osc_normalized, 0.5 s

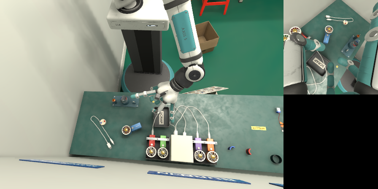R 561 187 1011, 38 -59 -71, -90 -5 -44, 40, tips 0 -34 136, 113 -36 129, 15 20 133, -15 20 133, -110 -36 132. Base. Camera 775 255 1681, -36 -18 -92, -16 98 -13

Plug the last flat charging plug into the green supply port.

[0.220, -0.334, -0.100, 0.153, 0.198, -0.249, 0.70, 0.000, 0.064, 0.004, 0.000, 0.000, 0.000, -0.003, -0.004, 0.000, 0.014, -0.023, -0.001, 0.000, 0.000, 0.000, 0.000, 0.000, 0.000]
